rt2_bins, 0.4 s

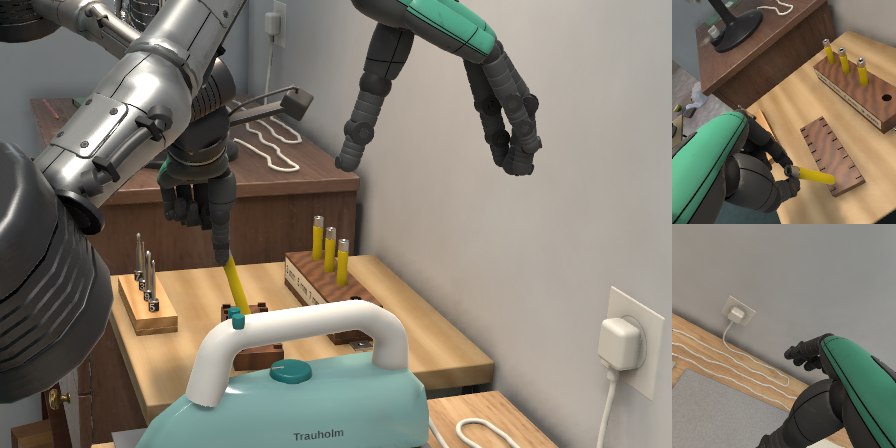R 596 -156 1141, 0 0 -100, 100 0 0, 96, tips 15 -12 123, 21 106 124, 4 106 125, -13 107 122, -28 104 102. L 492 226 941, 12 -1 -99, 0 -100 1, 2, tips 15 -33 124, 16 -57 125, 7 -44 72, -10 -40 64, -21 -39 58. Base. Camera 369 -829 1311, 22 93 -30, 97 -22 4

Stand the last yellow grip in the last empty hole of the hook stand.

0 128 128 128 128 128 128 0 128 128 128 128 128 128 128 128 128 128 128 128 128 128 128 144 136 130 132 136 112 255 128 128 128 128 128 128 128 128 128 128 128 128 128 128 127 128 128 128
